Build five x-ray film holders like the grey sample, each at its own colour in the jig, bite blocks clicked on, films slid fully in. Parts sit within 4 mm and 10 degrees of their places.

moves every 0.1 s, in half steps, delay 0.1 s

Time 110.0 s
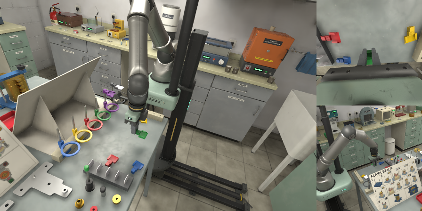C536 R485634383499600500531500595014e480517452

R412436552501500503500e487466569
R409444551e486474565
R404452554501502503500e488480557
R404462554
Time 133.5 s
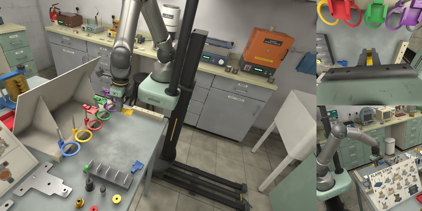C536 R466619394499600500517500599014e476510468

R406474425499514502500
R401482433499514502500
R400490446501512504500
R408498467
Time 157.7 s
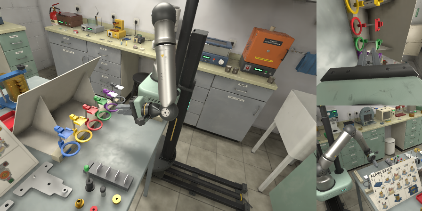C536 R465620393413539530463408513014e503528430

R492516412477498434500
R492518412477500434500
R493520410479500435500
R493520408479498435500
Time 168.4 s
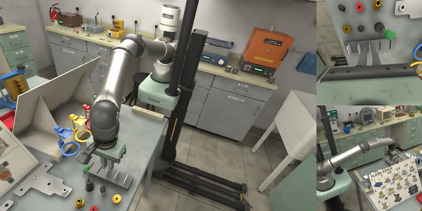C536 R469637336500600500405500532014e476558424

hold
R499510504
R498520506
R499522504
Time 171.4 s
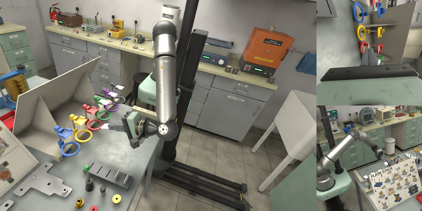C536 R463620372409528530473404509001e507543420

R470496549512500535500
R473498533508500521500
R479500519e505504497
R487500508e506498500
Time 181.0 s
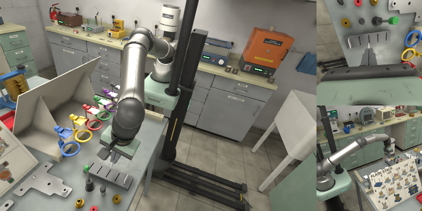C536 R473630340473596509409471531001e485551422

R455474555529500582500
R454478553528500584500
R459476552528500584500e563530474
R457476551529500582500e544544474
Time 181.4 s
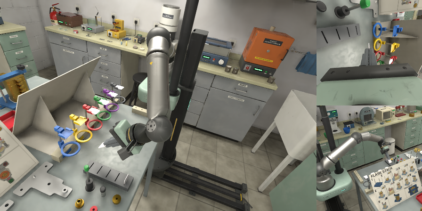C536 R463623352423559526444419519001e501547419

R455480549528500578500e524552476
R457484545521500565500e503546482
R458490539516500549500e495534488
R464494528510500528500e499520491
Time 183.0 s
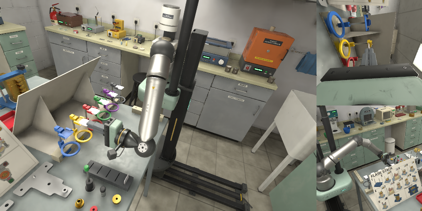C536 R443618368406497533503400499001e506558414

R477496507498500493500
R481496507499500491500
R488496505499500491500
R495498503497500495500
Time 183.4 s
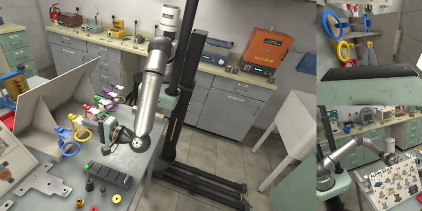C536 R439618369406503533497400500001e504555415

hold
R505502497501500504500
R509504497503500509500
R512506495503500509500
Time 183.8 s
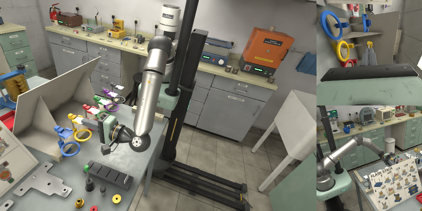C536 R439618369405502533498400501001e503554416

R508504496502500507500
R503502499
hold
hold
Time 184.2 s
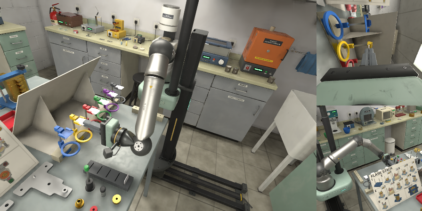C536 R440618369405497533503400499001e505557414

hold
R500500500500500500513
hold
hold
hold
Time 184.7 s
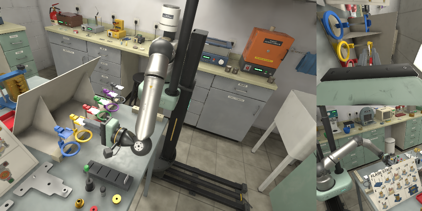C536 R440618369405497533503400499014e505557414

hold
hold
hold
hold
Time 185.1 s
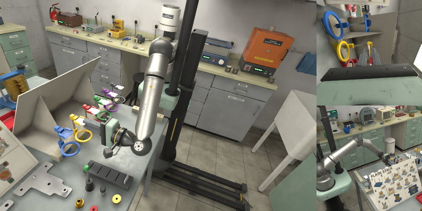C536 R440618369405497533503400499014e505557414

hold
R516500495
R536502486499500496500
R557508472494500479500e506492502
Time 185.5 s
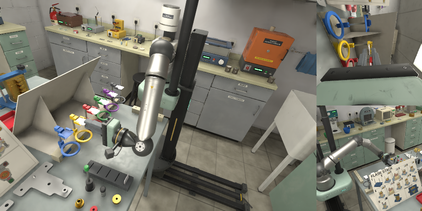C536 R443619368405498533502400499014e506557414

R571512461487500462500e498478508
R571516455480500443500
R564520449476500430500
R558522449474500423500
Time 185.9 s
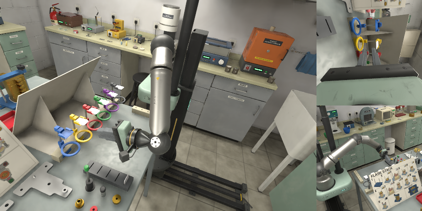C536 R458622359411533531469406511014e506553415

R557522446473500420500
R557522445473500420500
R558524443475500421500
R559526439474500423500
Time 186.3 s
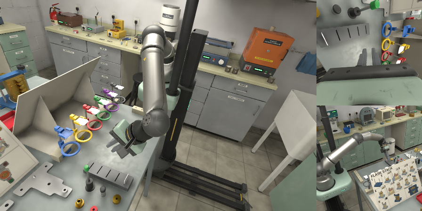C536 R471627347447582519422443527014e496547420

R557530438475500427500
R551534443479500441500
R545536451484500457500
R532532466491500476500
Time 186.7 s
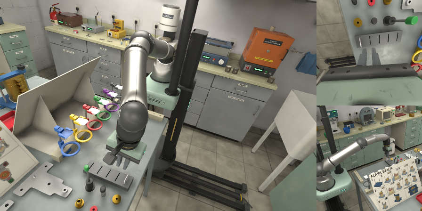C536 R483633334492600503406491532014e485553421

R519524481495500488500
R509514492
hold
R500502500
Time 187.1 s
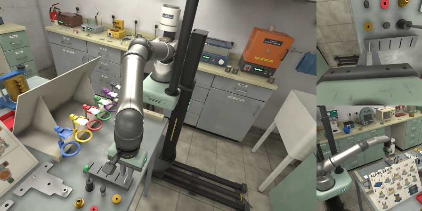C536 R486637330500600500405500532014e485560419

hold
R500502500
R499510502e494508500
R499518502e491510501
R499522502
R499518502
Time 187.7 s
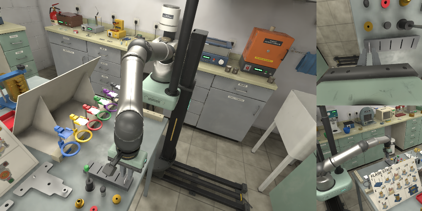C536 R486640331500600500405500532014e484561419

R498514499
R498508499
hold
hold
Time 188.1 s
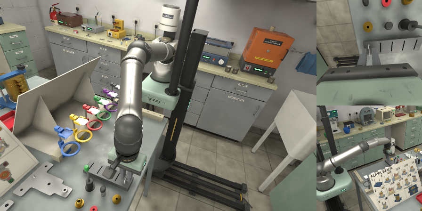C536 R486643331500600500405500532014e483563419

R500500500500500500486
hold
hold
hold
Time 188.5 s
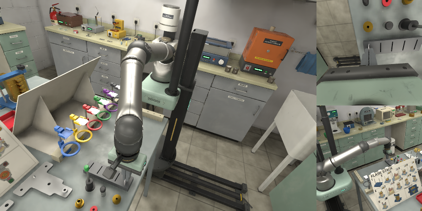C536 R486643331500600500405500532001e483562419

hold
hold
R500484500
R497466501501500503500
R486448506505500512500
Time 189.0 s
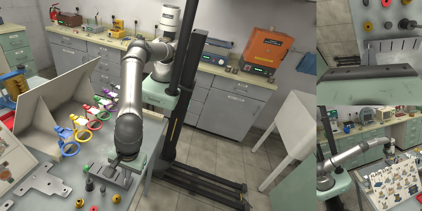C536 R486640331500600500405500532001e483562419

R473442513508500528500
R454450521516500549500
R437460528523500568500
R430470530526500577500
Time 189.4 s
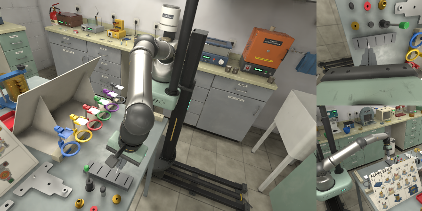C536 R478629334473596509409471531001e490556418

R430474530529500582500
R432478529528500584500
R435478528528500584500e548562475
R435478528529500582500e521576479
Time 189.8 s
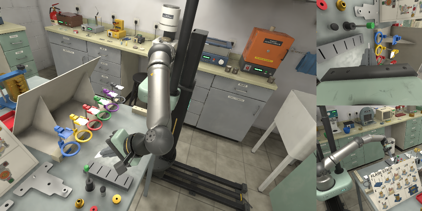C536 R463623341423559526445419519001e505561413

R435482526526500577500e503578482
R438486525521500565500
R445490523516500549500
R457494518509500530500
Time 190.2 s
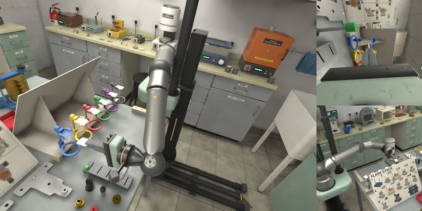C536 R449619347406507533493400503001e507575410

R471498512506500514500
R486502506
R495502503
hold
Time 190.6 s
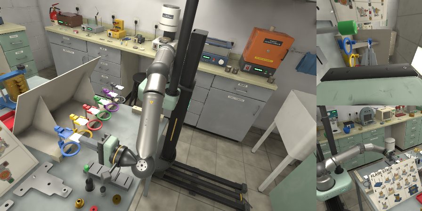C536 R444619349406496533503400499001e505579410

hold
R496498501
R489498503498500499500
R479498506
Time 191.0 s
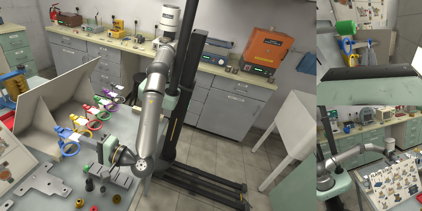C536 R442618349406497533503400500001e504578410

R474498509
R472498508
R474498509
R474498509499500496500
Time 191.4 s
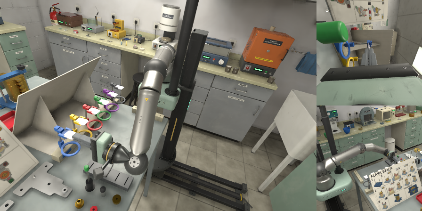C536 R437618351406497533503400500001e502576410

R477496507498498493500
R484496505499498491500
R489496503499500491500
R493498502
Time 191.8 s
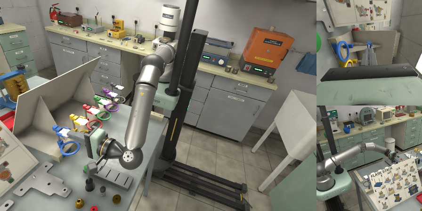C536 R433617352405502532498400501001e499572412

hold
R505504497501500504500
R511506497501500509500
R511506497503500509500
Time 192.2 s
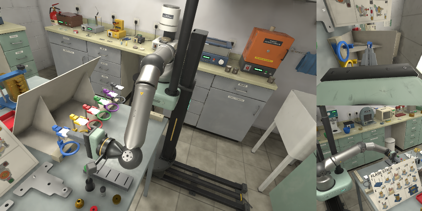C536 R433618352405501532499400501001e499572412

R507502498502500507500
hold
hold
hold
R500502500502500501513
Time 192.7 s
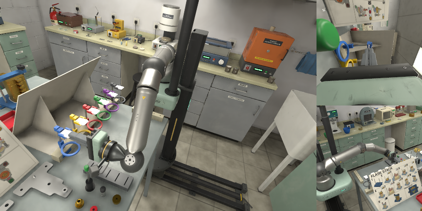C536 R434618352405497532503400500001e500575411

hold
R501500498500500500500
hold
R500500500
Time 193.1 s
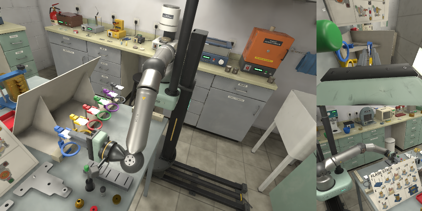C536 R434618352405497532503400499014e500575411

hold
hold
hold
hold
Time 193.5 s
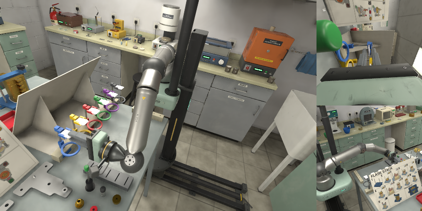C536 R434618352405497532503400499014e500575411

hold
R512500495
R525498493500500500536
R541486502
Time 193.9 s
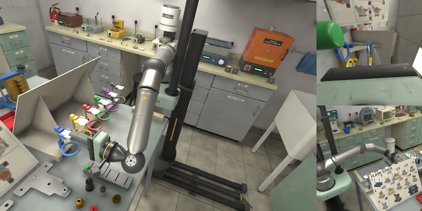C536 R436618351405497532503400499014e501575411

R552470514499500497500
R560454529499500496500
R561444540499500496500
R552444541
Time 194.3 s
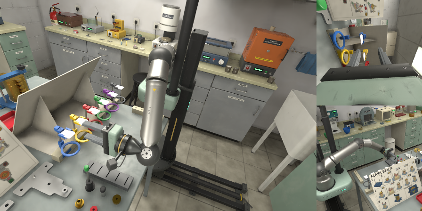C536 R448611355405499531501400499050e505564412

R539454535
R526470525e500462515
R516482516e491480510
R506492506e492492504
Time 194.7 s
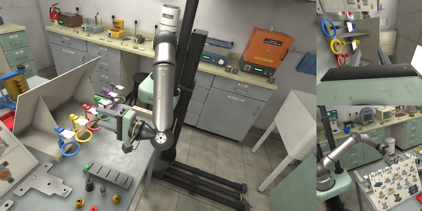C536 R456602362405499531500400500050e508549417

hold
hold
hold
hold
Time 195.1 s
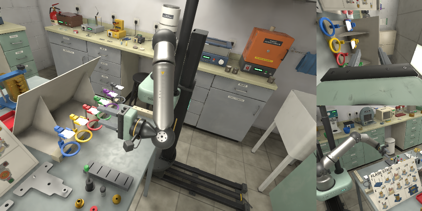C536 R456601363405499532500400500050e507548417

hold
hold
hold
hold
